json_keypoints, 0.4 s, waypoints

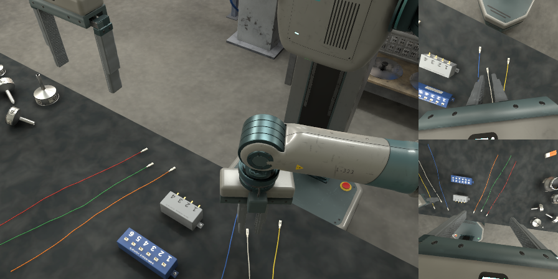R 672 -263 1147, 0 0 -100, 0 -100 0, 128. L 638 85 874, 0 0 -100, -53 85 0, 22. Camera 1011 233 1566, -56 -38 -74, -55 83 0
{"right": {"points": [672.7, -263.5, 1267.0, 672.4, -189.4, 1147.0, 672.4, -337.4, 1147.0]}, "left": {"points": [637.9, 85.1, 993.9, 626.9, 102.8, 873.9, 649.3, 67.3, 873.9]}}

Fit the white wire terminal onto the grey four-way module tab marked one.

{"right": {"points": [672.6, -263.5, 1266.9, 672.4, -189.5, 1146.9, 672.4, -337.5, 1146.9]}, "left": {"points": [637.3, 84.8, 949.9, 626.6, 103.0, 830.0, 647.8, 66.8, 829.9]}}
